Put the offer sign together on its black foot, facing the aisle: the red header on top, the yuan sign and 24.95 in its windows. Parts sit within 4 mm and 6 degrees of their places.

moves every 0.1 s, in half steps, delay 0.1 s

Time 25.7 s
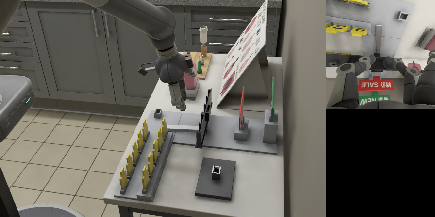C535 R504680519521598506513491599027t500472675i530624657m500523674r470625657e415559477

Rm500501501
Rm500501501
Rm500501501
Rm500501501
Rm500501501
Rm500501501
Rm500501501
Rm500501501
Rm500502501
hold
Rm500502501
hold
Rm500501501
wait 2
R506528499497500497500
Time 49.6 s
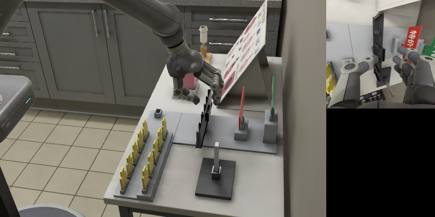C535 R518677517535594499591466476037t500484674i530554678m500545678r470554678e415558492

hold
Rt500503499
R500502500
R499514498
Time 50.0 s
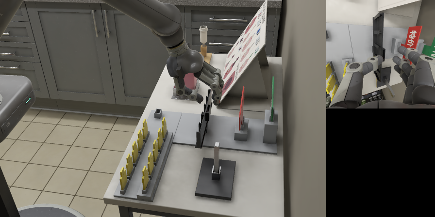C535 R518677517535594499591466476027t500495672i530554678m500545678r470554678e415558492

R499528498
R500542500501502502500
R500550500
R502544499e521518497
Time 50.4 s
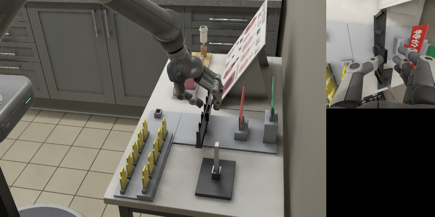C535 R518683516534594499591466475026t500495672i530554678m500545678r470554678e418560492

R502530499
R502514499
hold
hold
